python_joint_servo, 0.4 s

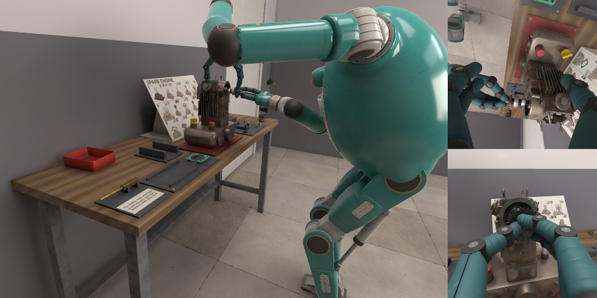R joints 28 2 -52 112 94 71 -23, 464 -11 922, 97 -18 17, -19 -98 1, 0, tips 0 -7 144, 12 2 144, -12 14 147. L joints 87 56 -40 107 91 -99 -102, 487 114 973, 4 -25 -97, 99 17 0, 103, tips 0 61 146, 12 -60 147, -12 -60 147. Torso joints 420. Base. Camera 60 1031 1063, 39 -86 -33, -91 -42 4
right.servo_j([0.497, 0.041, -0.912, 1.950, 1.633, 1.237, -0.402])
right.gripper.move(0.000)
right.move_thumb(0.000, -0.007, 0.144)
right.move_index(0.012, 0.002, 0.144)
right.move_middle(-0.012, 0.014, 0.147)
left.servo_j([1.526, 0.979, -0.696, 1.867, 1.594, -1.721, -1.789])
left.gripper.move(0.103)
left.move_thumb(0.000, 0.061, 0.146)
left.move_index(0.012, -0.060, 0.147)
left.move_middle(-0.012, -0.060, 0.147)
torso.move(0.420)
base.move(0.000, 0.000, 0.000)

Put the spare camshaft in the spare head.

right.servo_j([0.523, 0.047, -0.896, 1.933, 1.652, 1.234, -0.393])
right.move_thumb(0.000, 0.016, 0.129)
right.move_index(0.012, -0.002, 0.143)
right.move_middle(-0.012, -0.019, 0.127)
left.move_middle(-0.012, -0.059, 0.147)
